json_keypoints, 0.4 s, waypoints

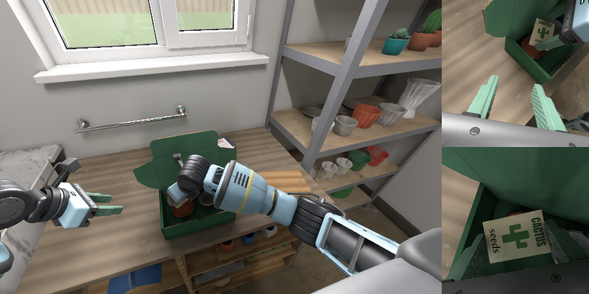R 571 -3 97, 40 24 -88, 50 -86 0, 79. L 515 177 200, 37 -51 -78, -81 -58 0, 46. Base. Camera 162 -25 627, 74 -23 -63, -29 -96 0
{"right": {"points": [523.4, -32.0, 203.3, 546.5, 39.4, 97.4, 596.4, -46.1, 96.9]}, "left": {"points": [471.0, 237.6, 294.1, 487.9, 157.6, 200.2, 541.8, 196.2, 200.4]}, "base": [0.0, 0.0, 0.000]}

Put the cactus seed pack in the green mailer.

{"right": {"points": [524.2, -29.2, 145.0, 547.5, 41.6, 39.1, 597.1, -42.0, 38.7]}, "left": {"points": [471.1, 237.6, 294.0, 488.0, 157.6, 200.1, 541.9, 196.2, 200.3]}}
